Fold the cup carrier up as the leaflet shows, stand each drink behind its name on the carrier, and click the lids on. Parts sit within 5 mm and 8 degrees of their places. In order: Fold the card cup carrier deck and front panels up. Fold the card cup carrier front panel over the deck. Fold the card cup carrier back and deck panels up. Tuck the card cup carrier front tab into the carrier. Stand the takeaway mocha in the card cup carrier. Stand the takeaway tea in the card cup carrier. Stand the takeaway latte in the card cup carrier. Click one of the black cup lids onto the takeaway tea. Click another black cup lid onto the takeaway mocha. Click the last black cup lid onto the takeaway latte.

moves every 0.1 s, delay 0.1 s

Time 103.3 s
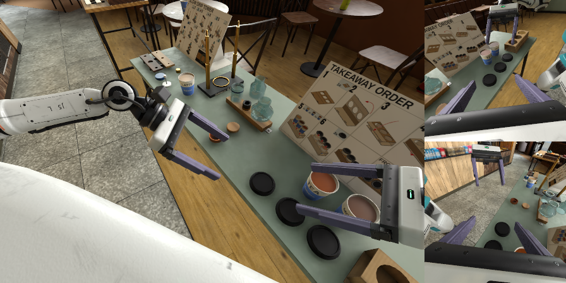C552 R554599296432558545555500583110e616581195 L507599316580557481476500403110e384558299 E523552

B506499425
B506499428
B506500431
B505500435
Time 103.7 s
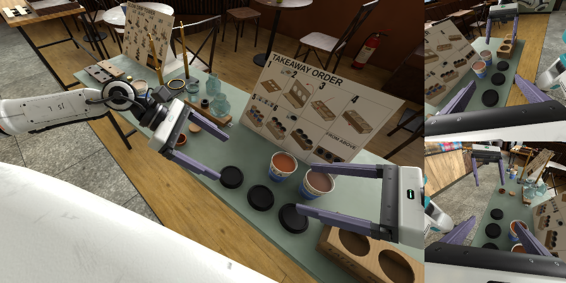C552 R554599296432558545555500583110e616581195 L507599316580557481477500403110e384558299 E523552

L499500500 B505500439
B505500444
B505500449
B504499454
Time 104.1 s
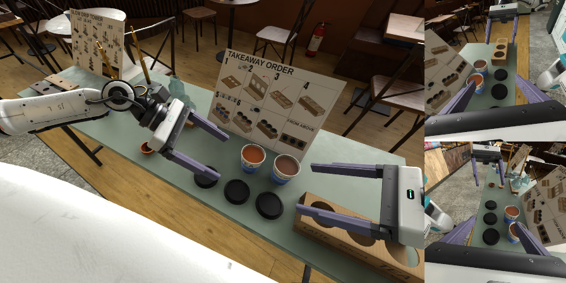C552 R554599296432558545555500583110e616581195 L507599316580557481477500403110e384558299 E523552

B503499459
R500500500 B503500464
B502500470
R499500501 L499500501 B502500477
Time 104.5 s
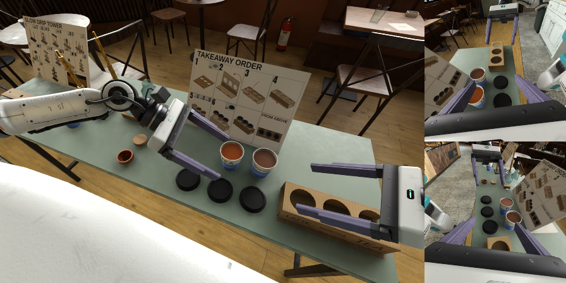C552 R554599296432558545555500583110e616581195 L507599316580557481477500403110e384558299 E523552

B501500483
R499500500 L499500500500499500500 B501500489
hold
hold
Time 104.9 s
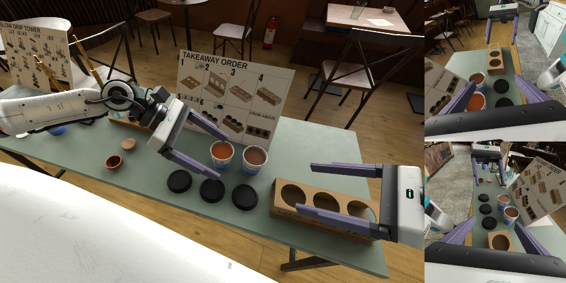C552 R554599296432558545555500583110e616581195 L507599316580557481477500403110e384558299 E523552

hold
hold
R498507512500502500503 L488502507
R496514526499505499500 L474505514
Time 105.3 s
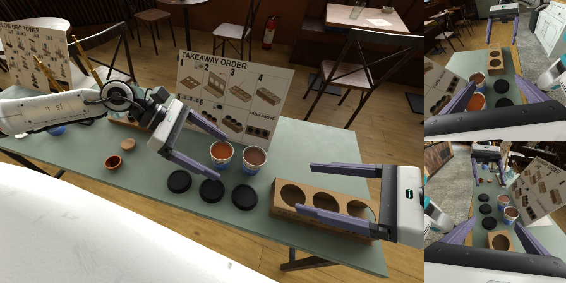C552 R553599296432558545555500583110e616581195 L507599316580557482477500403110e383557299 E523552

R493519535499507498500 L462507517
R489522540499508498500 L455506516
R482524539498510498500 L451504510
R478523536498511497500 L450503505
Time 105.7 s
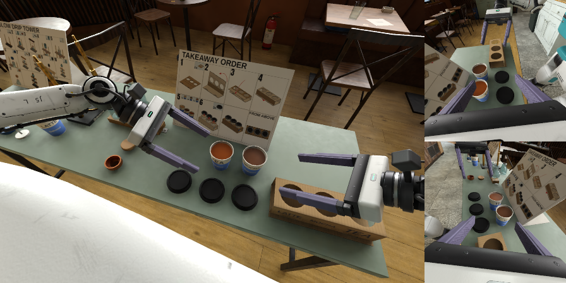C552 R550607310437560550562500578113e611588207 L491601322580557482478500403110e377549292 E523552

R482519530499509497500 L449504506
R489514524499507498500 L449505511500499500500
R496508514 L450505514500497500500
L451505514500496501500
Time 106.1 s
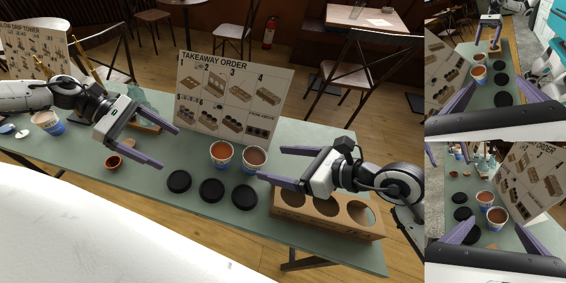C552 R543615324446563556572500569113e603594218 L469603326580557483479500402110e372533285 E523552

L451506514500495501500
L450506514500494500500
L450506515500493500500
L450506515500493501500
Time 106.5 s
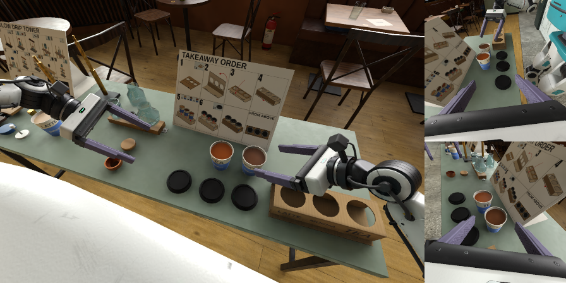C552 R542616325447563556573500569113e603595219 L446605333581557489487500401110e371525281 E523552

L450506515500492501500
L451506516499489500500
L452505516499486500500
L453505516500484500500
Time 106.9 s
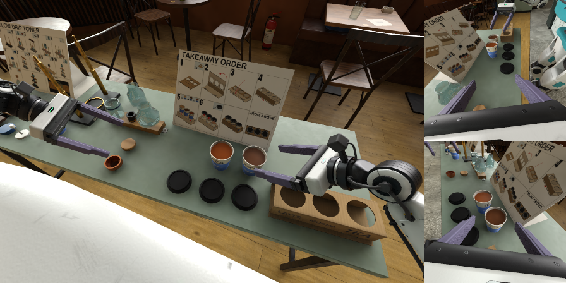C552 R542616325447563556573500569113e603595219 L424608340582557500500500400110e371524280 E523552

L455505516500483501500
L457505515500482501500
L458505515500482501500
L459505515500482500500
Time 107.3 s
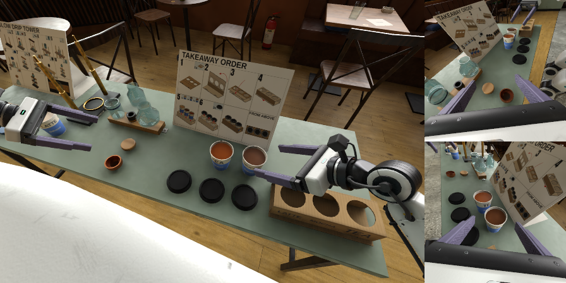C552 R542616325447563556573500569113e603595219 L404610347579557521526500403110e370523278 E523552

L459505515500482500500
L459504515500481500500
L460504514500481501500
L462504513500482501500
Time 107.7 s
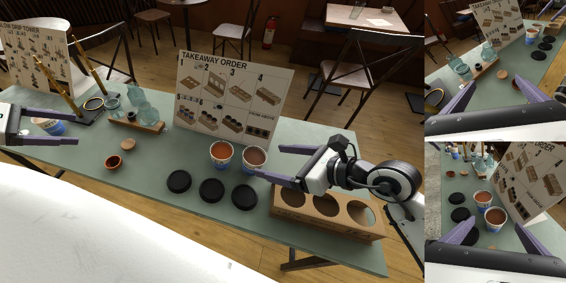C552 R542616325447563556573500569113e603595219 L386612354570557542552499414110e370524278 E523552

L464504512500482500500
L465504512500482500500
L466503511500482501500
L466503511500482501500
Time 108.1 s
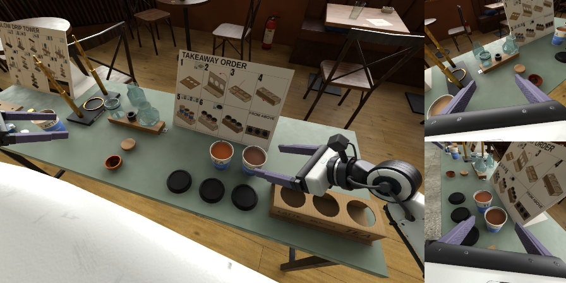C552 R542616325447563556573500569113e603595219 L370613359556558559573499432110e370525277 E523552

L466503511500481500500
L465504510500481500500
L465503510500482501500
L465503510500482501500
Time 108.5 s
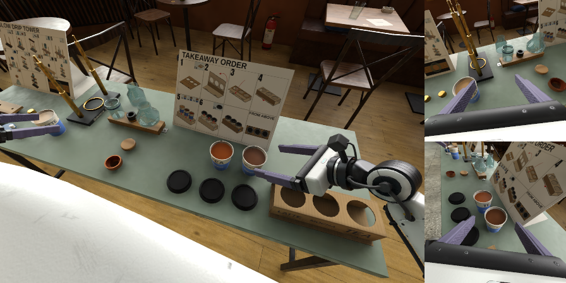C552 R542616325447563556573500569113e603595219 L354615364537558573589499455110e369525277 E523552

L465503509500482500500
L467503509500482500500
L473503508500485501500
L480503505500489501500
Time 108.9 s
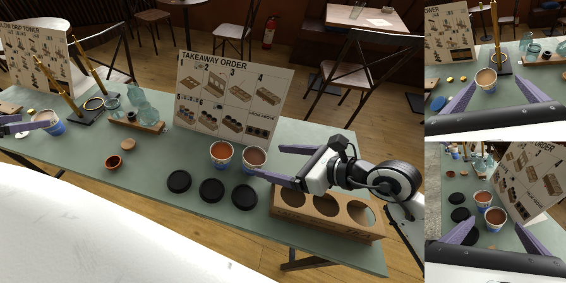C552 R542616325447563556573500569113e603595219 L339616368516558580598499481110e369526277 E523552

L488501502
L496500501500498500500
hold
hold
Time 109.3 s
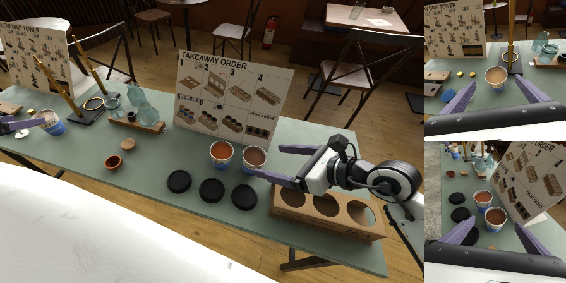C552 R542616325447563556573500569113e603595219 L333617370508558581600500491110e369527277 E523552

R492509509
R484518517
R482521520
R483520518
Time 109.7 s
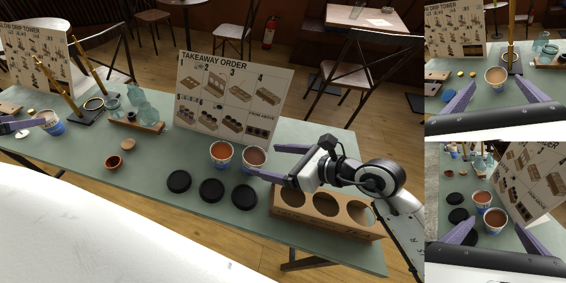C552 R539620328446563556573500569113e600597222 L333617370507558581600500491110e369527277 E523552

R486516514
R490511510
R495506505
R499502502
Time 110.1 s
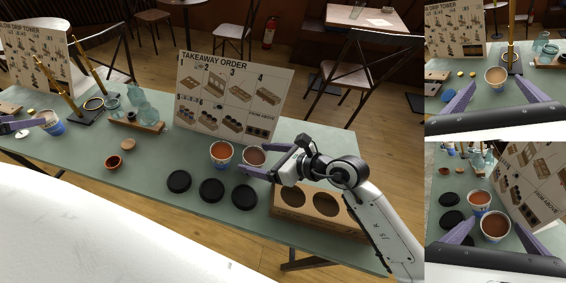C552 R533627335446563556572500569113e594599227 L333617370507558581600500491110e369527277 E523552

hold
R500500500500500500460
R500500500500500500460
R500500500500500500460
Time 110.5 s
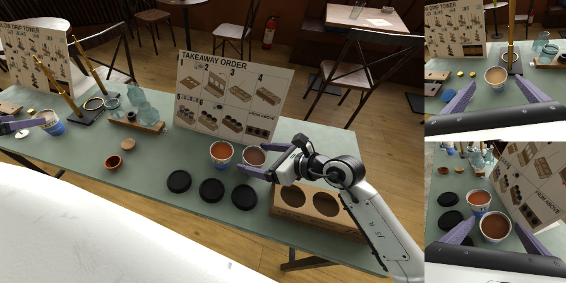C552 R532628335447563556573500569111e593599228 L333617370508558581600500491110e369527277 E523552

R500500500500500500469
hold
hold
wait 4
R501485499
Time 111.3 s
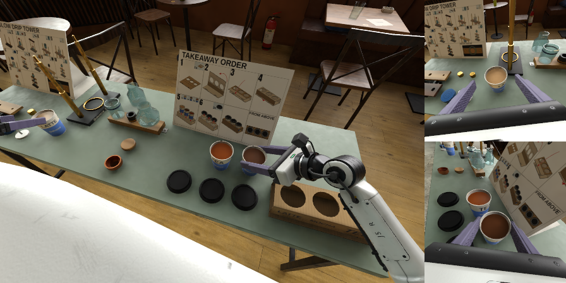C552 R533628336447563556573500569078e593599228 L333617370508558581600500491110e369527277 E523552

R504469496e506495503
R515459490
R525460482
R531464476500501501500
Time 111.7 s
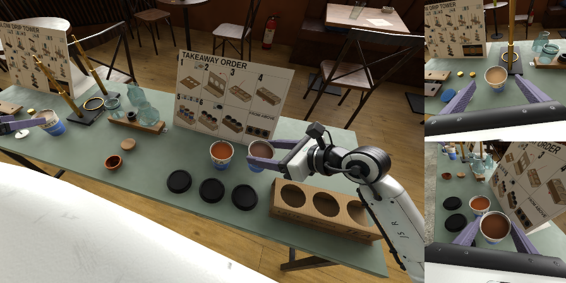C552 R537615332447563556573500569078e597597228 L334617370508558581600500491110e369527277 E523552

R535471473
R539484471
R543495470
R545500471
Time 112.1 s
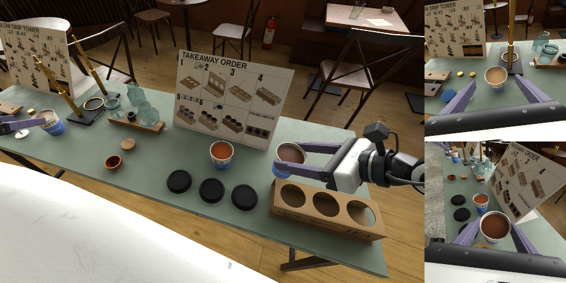C552 R553605320447563557574500568078e608590217 L333617370508558581600500491110e369527277 E523552

R545502471e515484457
R543506469500501500500 L500500500
R539509467
R531509471
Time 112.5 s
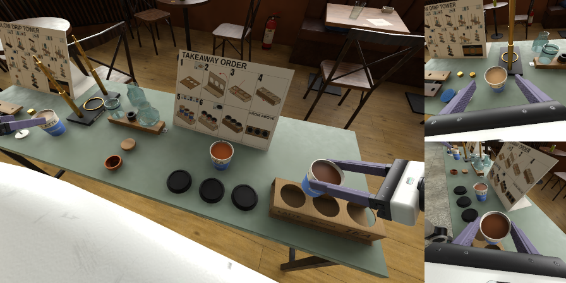C552 R572607306447563557574501567078e615583197 L334617370508558581600500491110e369527277 E523552

R522508478
R512505488500500499500
hold
hold
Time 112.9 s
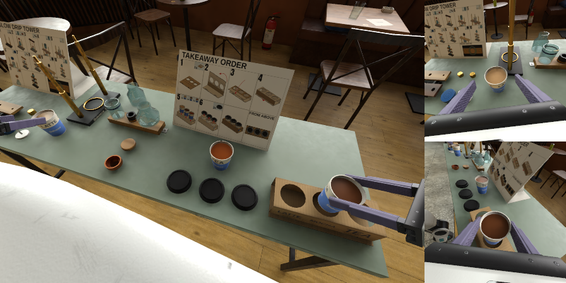C552 R580610298448563558574500567078e617576185 L333617370508558581600500491110e369527277 E523552

hold
R500510501
R500520502
R500525501
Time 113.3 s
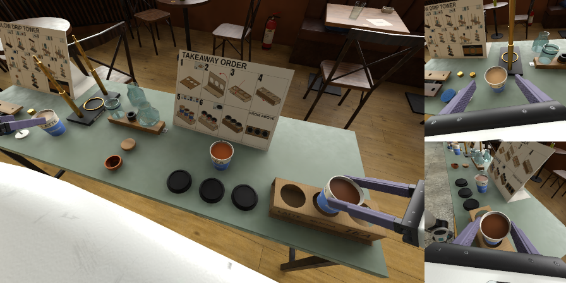C552 R580613299448563557574500567078e616577185 L333617370508558581600500491110e369527277 E523552

R500526500
R501522500
R500518500
R500514500
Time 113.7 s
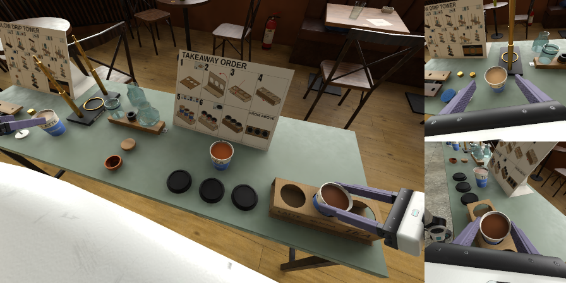C552 R580623299448563557574500567078e613581185 L333617370508558581600500491110e369527277 E523552

R500511500500500500518
hold
hold
hold
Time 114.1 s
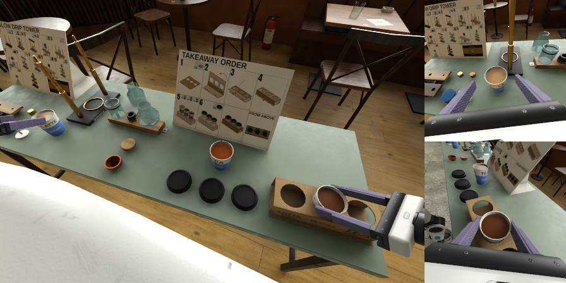C552 R580627299448563558574500567092e612583185 L333617370508558581600500491110e369527277 E523552

hold
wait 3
R501498498
R507489492
R512479487500500500516
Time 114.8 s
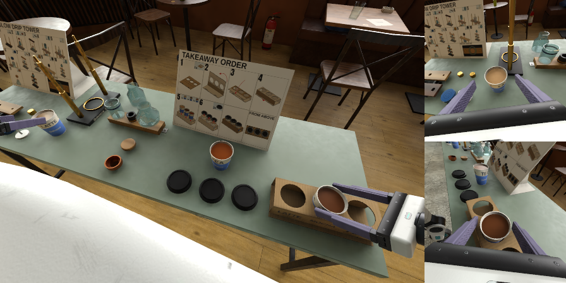C552 R581626298448563557574500567096e612583185 L333617370508558581600500491110e369527277 E523552

R508471487
R497470492500499500500e507486493
R479483507500498500500e502503510
R464497522500498501500e497519528
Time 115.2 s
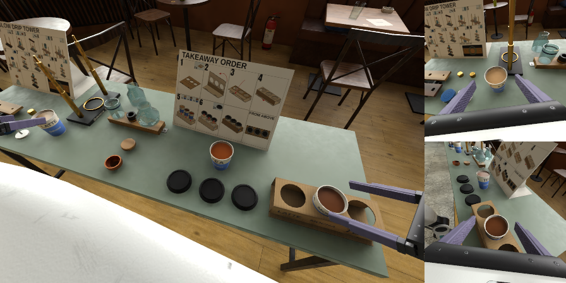C552 R582614294448563557574500568113e616575180 L334617370508558581600500491110e369527277 E523552

R457502530500498501500e492526537
R455503530500497500500e488527540
R454502527
R453501525500498500500
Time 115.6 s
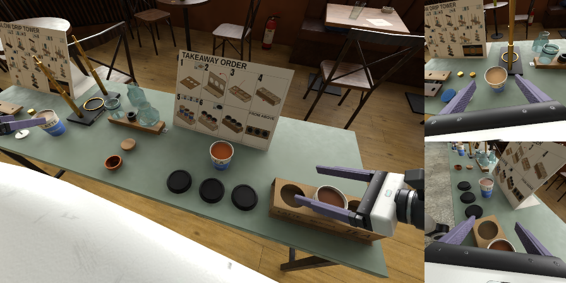C552 R562615307445563555571500571112e613585195 L333617370507558581600500491110e369527277 E523552

R452499523500498500500
R452499522501498500500
R453500523501498500500
R454501525500497500500
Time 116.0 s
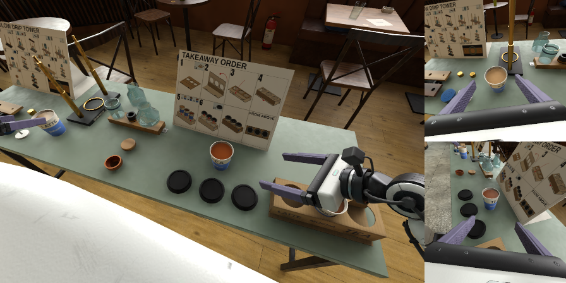C552 R541615317443563553568500573112e605594211 L333617370507558581600500491110e369527277 E523552

R454502526
R456502525500498500500
R463501521500498501500e474507528
R473500515
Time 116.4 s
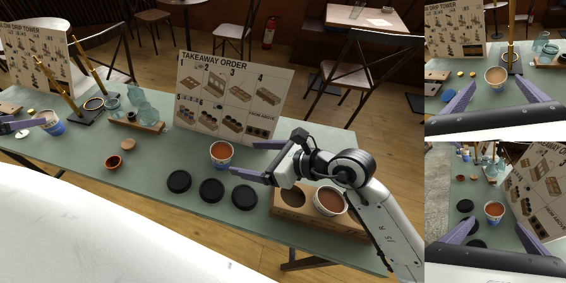C552 R522616328441563551566500576112e594599229 L333617370507558581600500491110e369527277 E523552

R486500508501499500500
R496500503
R500500500500500500500
hold
hold
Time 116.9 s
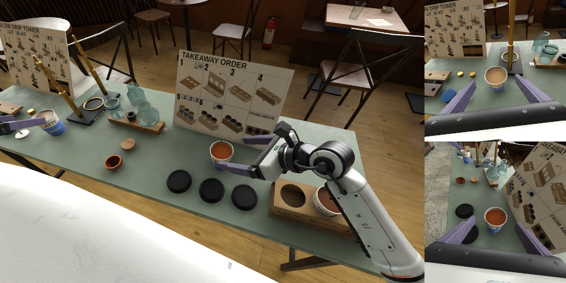C552 R516616331441563550565500576112e588599234 L333617370508558581600500491110e369527277 E523552

R492509507
R483518514
R480522517
R482520516
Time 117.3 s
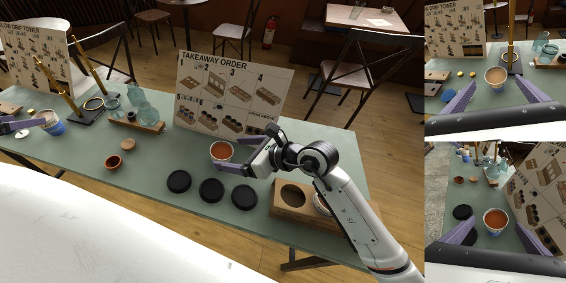C552 R511621335441563550565500576112e585600237 L333617370507558581600500491110e369527277 E523552

R485516513
R490511509
R495506504
hold
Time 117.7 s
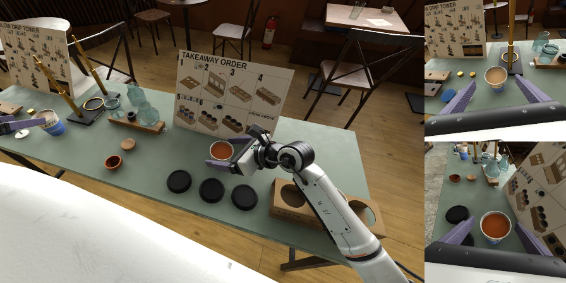C552 R506627340441563550565500576112e579601241 L333617370507558581600500491110e369527277 E523552

R500500500
R500500500500500500460
R500500500500500500460
R500500500500500500460
hold
R500500500500500500474
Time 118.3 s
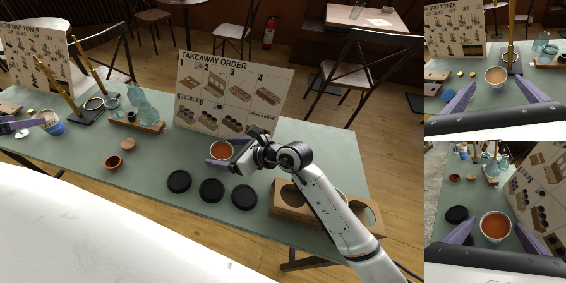C552 R506628341441563550565500576096e578601241 L333617370508558581600500491110e369527277 E523552

hold
hold
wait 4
R501485499
R505471498500501500500
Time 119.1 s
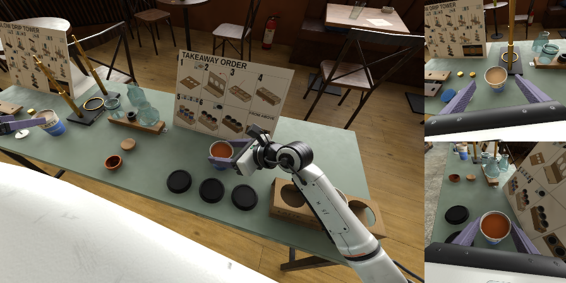C552 R506627340441563550565500576079e578601241 L333617370508558581600500491110e369527277 E523552

R517463493
R530465485500501500500e521495491
R536466482500502501500e525495486
R538469481500502501500e527493485
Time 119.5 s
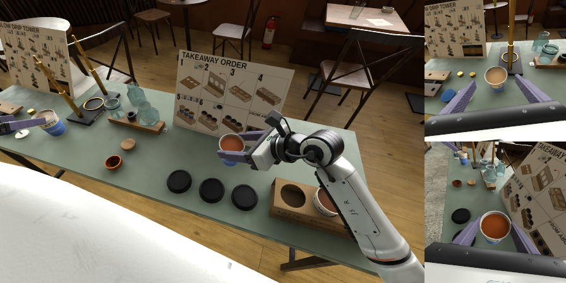C552 R515612336442563551566500575079e584599240 L333617370508558581600500491110e369527277 E523552

R540472481501502500500
R542477480500502500500
R544484479500502500500
R546491478500502500500
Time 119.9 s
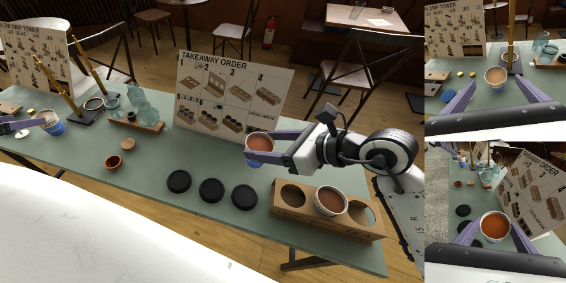C552 R533601327444563553569500572079e597595232 L333617370508558581600500491110e369527277 E523552

R548497480500502500500
R550500483500503500500
R550501483500503500500e517491464
R548500480500502500500
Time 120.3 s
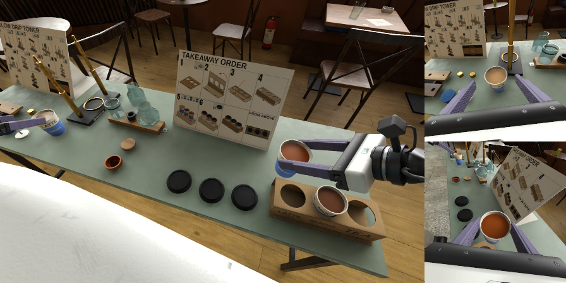C552 R554600318446563556572500570079e608590217 L333617370508558581600500491110e369527277 E523552

R547500476500502500500
R546499474500503500500
R544498472500503500500
R543498472500503500500e506484462
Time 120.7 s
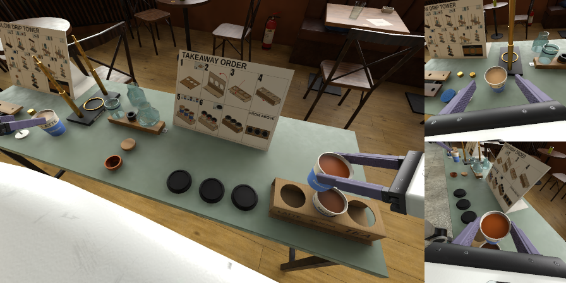C552 R574600307448563558574500567079e614585200 L333617370508558581600500491110e369527277 E523552

R545499474500503500500e503486467
R546501476500502500500e501488473
R544507478500502500500e498493478
R538515481499502499500
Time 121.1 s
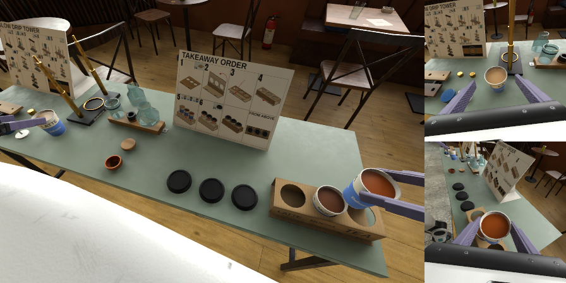C552 R594600296450562560577500564079e616578185 L333617370508558581600500491110e369527277 E523552

R523522489
R508525496500501500500
R500517499
R500506500
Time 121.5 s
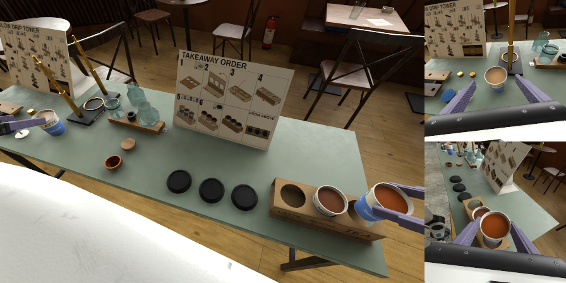C552 R602609292451562561578500563079e613579180 L333617370508558581600500491110e369527277 E523552

hold
hold
R500509500 L502509511
R501520500 L504517522
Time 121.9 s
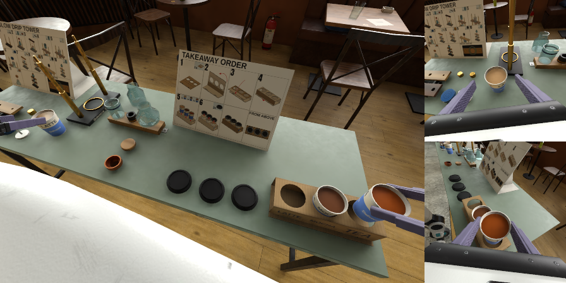C552 R602610292451563561578500563079e613580180 L333617370507558581600500491110e369527277 E523552

R500526501 L504521527
R500526500 L502518525
R501522500 L502515520
R501518500 L501510515501500500460
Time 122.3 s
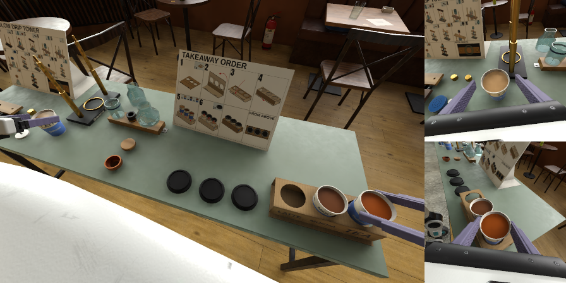C552 R602621292451563561578500563079e610583180 L335626381508558581600500490110e371539284 E523552

R500513500 L500505508
R499510500500500500517
R500506499
L500500500
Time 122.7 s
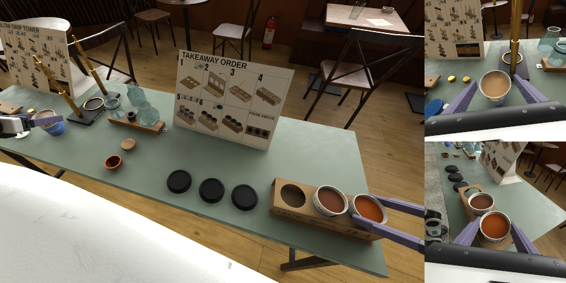C552 R602627292451563561578500563079e609586181 L335628384508558581600500490092e373544286 E523552

hold
hold
R500500500
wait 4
R506490493 L503486499500501500500
R512479486500500500514 L508472498500503500500
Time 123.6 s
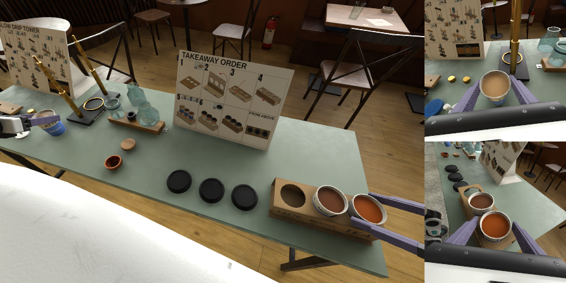C552 R603627292451562561578500563096e608586181 L335628384508558581600500490078e373544286 E523552

R519472480500502500500 L523472493500509500500
R524470481500504500500e502487484 L539483487500516500500
R526480491501509501500 L546489486501518500500
R527492502501514501500 L547490485500519499500
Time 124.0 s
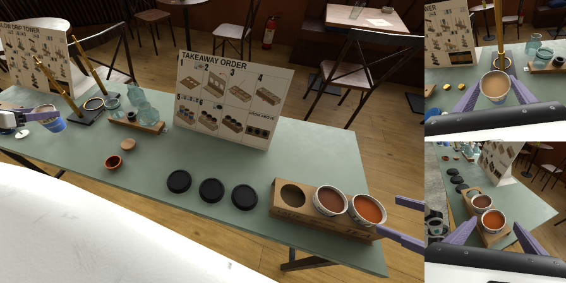C552 R611616285454563563580500560110e610580175 L345618381518558579597500477078e370533281 E523552

R528499508501517500500 L547491485500519499500
R528500509502517500500 L546492484500519500500
R527500509502517501500 L547492484500519500500
R528500508501517501500 L546491484500519500500
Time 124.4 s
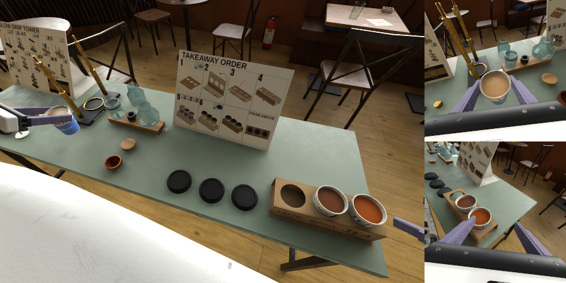C552 R623614287469561573592499539110e608581172 L366615374540558571587500451078e370527277 E523552

R528500508501517500500 L546491484500519499500
R527500508502518500500 L546492483500519499500
R527501507502518500500 L548494482500519499500
R527501506501516500500 L549494481500519500500
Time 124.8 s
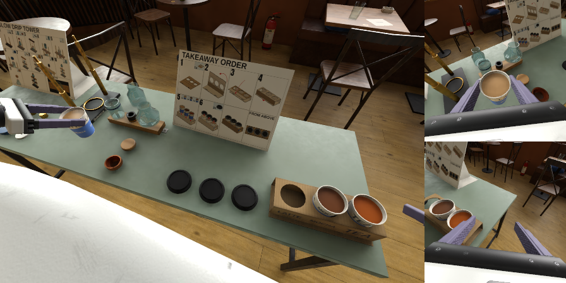C552 R635613290489559580599500514110e606582171 L386611367558558557570500429078e370523276 E523552

R522500506501513500500 L551495481500519500500
R516500504501510500500 L552497480500518499500
R508500502 L553499479500517499500
R503500500500502500500 L552499480500517499500
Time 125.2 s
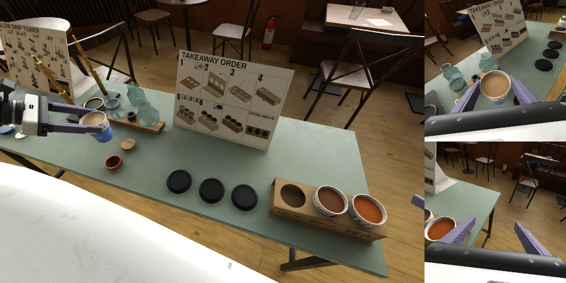C552 R644614293505558582600500494110e606583172 L408610358572558538547500412078e370521276 E523552

R501500500 L552499480500518500500
L552499479500517500500
L551499479500516499500
L551499480500516499500
